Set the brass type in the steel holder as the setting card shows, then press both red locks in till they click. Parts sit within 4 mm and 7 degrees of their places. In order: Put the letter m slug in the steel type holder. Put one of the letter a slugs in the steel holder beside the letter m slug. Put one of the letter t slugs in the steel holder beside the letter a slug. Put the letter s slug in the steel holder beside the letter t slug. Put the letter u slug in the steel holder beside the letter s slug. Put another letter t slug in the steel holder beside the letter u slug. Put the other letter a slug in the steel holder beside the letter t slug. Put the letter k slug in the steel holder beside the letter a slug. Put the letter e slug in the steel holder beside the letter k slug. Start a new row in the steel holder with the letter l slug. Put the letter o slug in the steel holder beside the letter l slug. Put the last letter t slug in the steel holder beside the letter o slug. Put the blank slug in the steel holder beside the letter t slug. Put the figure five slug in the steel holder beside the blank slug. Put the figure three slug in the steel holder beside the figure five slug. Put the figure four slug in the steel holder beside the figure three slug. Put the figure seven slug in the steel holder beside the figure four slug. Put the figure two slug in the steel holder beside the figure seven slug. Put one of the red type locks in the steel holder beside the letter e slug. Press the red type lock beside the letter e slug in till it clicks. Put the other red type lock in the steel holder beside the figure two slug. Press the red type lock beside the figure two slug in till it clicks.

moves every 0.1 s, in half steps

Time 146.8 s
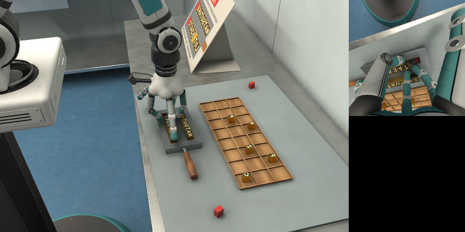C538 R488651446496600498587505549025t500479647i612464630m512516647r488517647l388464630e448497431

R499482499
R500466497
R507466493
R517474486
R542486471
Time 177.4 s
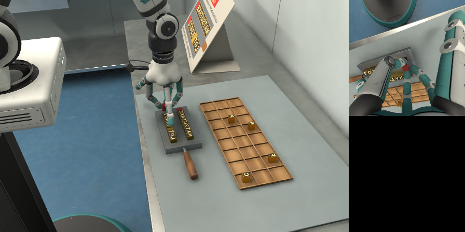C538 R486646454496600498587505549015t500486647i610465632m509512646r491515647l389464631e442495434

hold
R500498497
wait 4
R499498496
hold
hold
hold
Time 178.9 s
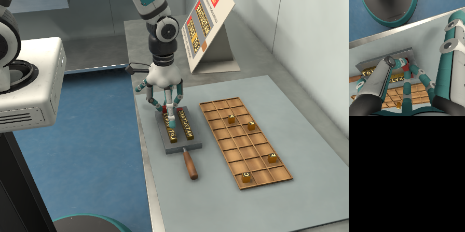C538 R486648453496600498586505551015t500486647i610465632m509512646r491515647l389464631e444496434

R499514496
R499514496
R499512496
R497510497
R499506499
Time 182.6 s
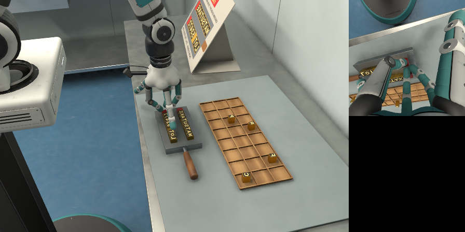C538 R486648453500600500584500554009t500488646i610465632m508510646r492510646l390464632e443495434

Ri501499499r501500500l498500499
R499500499t500500501i503499497m499499500r501500500l497499497
R499502499t500501500i502499497m499499500r501499500l498499498
R499506499t500501500i501500499l500500499
R497510497i503499497l499500499
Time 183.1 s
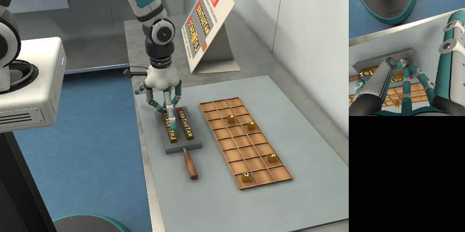C538 R486649453500600500584500554007t500489646i609465633m507509647r493509646l388464630e444495434

R494514494
R493516496i504499496
R491518494i504499496r501500501
hold
Ri502499498r501501500l501500501
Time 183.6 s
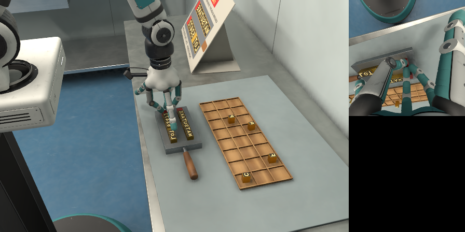C538 R486649453501600500585499553006t500489646i611464631m507509647r493508646l387464629e444496434

Ri501499499l503501502
Rl503501503
Ri500500499l503501503
hold
R494514494i500501500
R494498494t500498500i501500499m500501499r500501501l501500500
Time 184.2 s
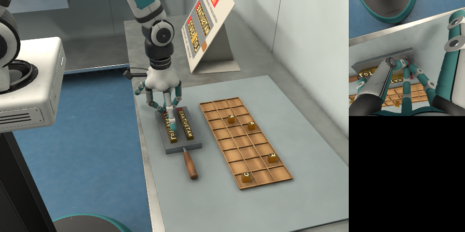C538 R486649453501600500584499553007t500489646i610464631m507509647r493509645l391465633e444496434

R494472494t500494501i502499499m503505500r497504502l498499498
R498430487t500491501i502499498m504507500r495506501l496499496
R502394475t500498501m501502501r499501501
R506386445t500497500m502503500r498502500
R513394418t500496500m503504500r497504500
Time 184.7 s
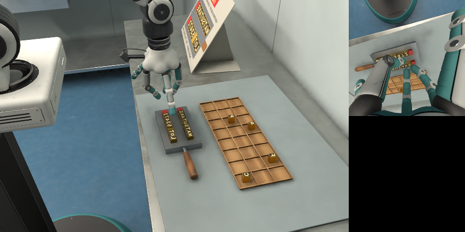C538 R486629447501600500584499554017t500483647i612464629m510514647r490513647l388464629e428486425

R517424399t500491500m505507500r495507500
R518456395t500489500m506509500r494509500
R514482416t500489500m507509500r493510500
R509494445t500489500m507510500r493510500
R504500473t500489500m507510500r493510500
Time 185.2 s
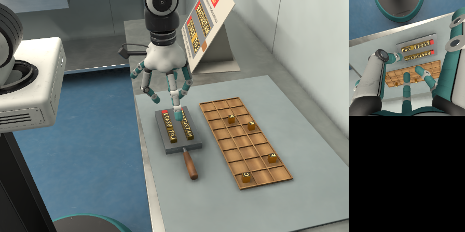C538 R490618424500600501584500554046t500468647i613463629m518525646r482525646l387464629e419483416

R501500490t500489500m507510500r493510500
Rt500489500m507510500r493510500
Rt500489500m507510500r493510500
Rt500489500m507510500r493510500
Rt500489500m507510500r493510500
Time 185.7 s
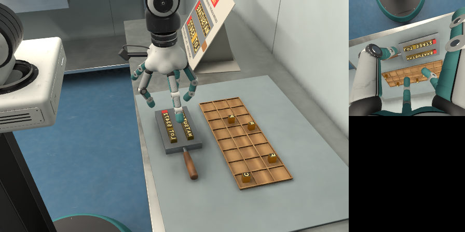C538 R491618423500600500584500554081t500451647i613463629m528539646r472539647l387464629e420483416

Rt500488500m507510500r493510500
Rt500488500m507510500r493510500
Rt500489500m507510500r493510500
Rt500489500m507509500r493510500
Rt500489500m507509500r493509500
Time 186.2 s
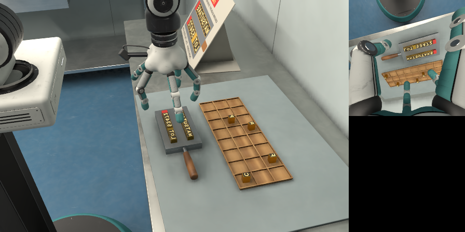C538 R491618423500600500584500554117t500433647i613463629m539554647r461554647l387464629e420483416

Rt500488500m507509500r493509500
Rt500488500m507510500r493509500
Rt500489500m507510500r493509500
Rt500491500m507509500r493509500
Rt500493500m506507500r495508500
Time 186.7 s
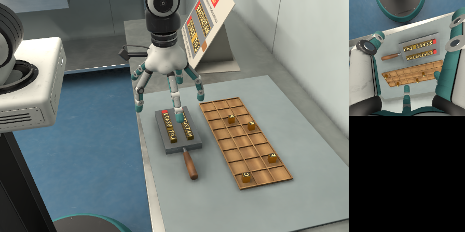C538 R491618423500600500584500554153t500415647i613463629m550569647r450568647l387464629e420483416

Rt500495500m503504500
Rr499502500
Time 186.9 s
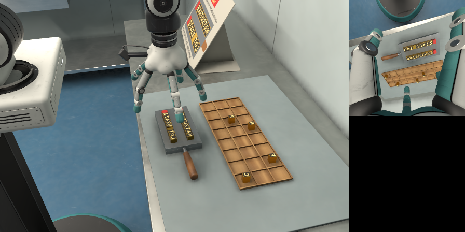C538 R491618423500600500584500554158t500411647i613463629m553573647r447573647l387464629e420483416

done
